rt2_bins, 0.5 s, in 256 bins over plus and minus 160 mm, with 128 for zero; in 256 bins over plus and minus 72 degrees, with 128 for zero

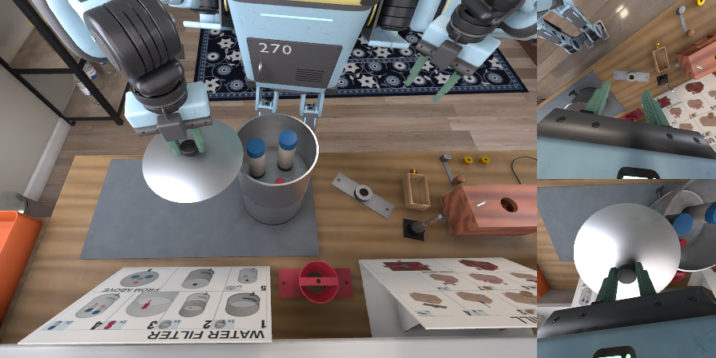R 519 -164 373, 1 -1 -100, -34 94 -1, 31. L 295 295 366, 0 0 -100, 61 79 0, 56. Base. Camera 754 14 750, -45 -6 -89, -13 99 0

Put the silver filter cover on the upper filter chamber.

0 91 202 122 129 128 133 254 128 128 128 128 128 128 125 128 128 128
